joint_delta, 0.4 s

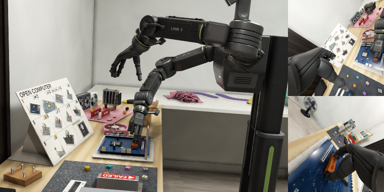R joints 68 19 -105 86 81 -20 -31, 463 90 47, 19 16 -97, -4 99 16, 51, tips 13 4 105, 20 68 105, 5 67 105, -8 34 56, -18 33 50. L joints 132 74 -123 113 99 -56 7, 494 295 351, 0 0 -100, -87 50 0, 81, tips 13 10 103, 18 -89 104, 3 -90 105, -11 -90 102, -24 -88 86. Torso joints 748. Base. Camera 395 1416 513, 3 -98 -20, -100 -5 6

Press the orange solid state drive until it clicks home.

R496494500496491503507477t500517499i499494499m500495499r500500497l500500498 L500500500500500501500500 B500500500
